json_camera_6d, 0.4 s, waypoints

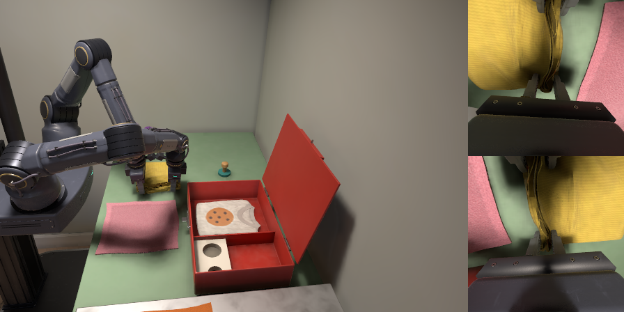R -243 119 1330, -17 76 62, -14 -64 75, 21. L -360 122 1307, -3 77 64, 16 64 -75, 30. Base. Camera 815, 7 -86 -51
{"right": {"position": [-0.243, 0.119, 1.330], "rotation": [-0.976, -0.037, -0.214, -0.141, -0.645, 0.751], "gripper": 0.021}, "left": {"position": [-0.360, 0.122, 1.307], "rotation": [0.987, -0.081, 0.141, 0.160, 0.638, -0.753], "gripper": 0.030}, "base": [0.000, 0.000, 0.000]}

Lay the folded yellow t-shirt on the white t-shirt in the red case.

{"right": {"position": [-0.244, 0.117, 1.336], "rotation": [-0.975, -0.040, -0.216, -0.141, -0.640, 0.755], "gripper": 0.006}, "left": {"position": [-0.361, 0.120, 1.313], "rotation": [0.987, -0.081, 0.141, 0.160, 0.640, -0.751], "gripper": 0.012}, "base": [0.000, 0.000, 0.000]}
